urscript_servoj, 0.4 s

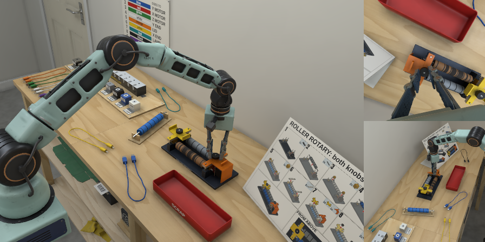R joints -7 57 -25 67 24 61 120, 653 -75 97, 0 0 -100, -65 76 0, 26. Torso joints 436. Base. Camera -72 -739 888, 54 63 -56, 77 -64 2
servoj([-0.1150, 0.9921, -0.4370, 1.1776, 0.4169, 1.0578, 2.0876])
rq_move(207)
set_torso([0.436])
set_base([0.000, 0.000, 0.0000])

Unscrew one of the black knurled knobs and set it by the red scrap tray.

servoj([-0.0165, 0.9614, -0.2507, 1.1806, 0.2365, 1.0258, 1.2851])
rq_move(255)
set_base([0.000, 0.000, -0.0001])
